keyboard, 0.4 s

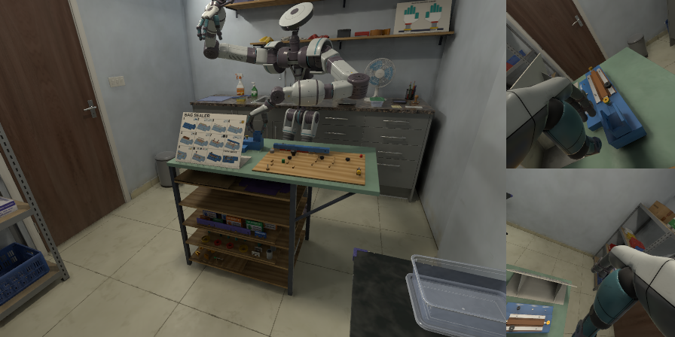R -243 -99 1715, 0 100 0, -63 0 -78, 119, tips 21 -14 152, 30 130 154, 6 130 155. L 11 434 1545, -7 100 -1, 96 6 -29, 42, tips 21 -27 153, 34 -89 154, 9 -90 155. Base. Camera 1395, -2 41 91, 100 4 0

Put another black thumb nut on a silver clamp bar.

L> d72 f13 s74 q10 l1
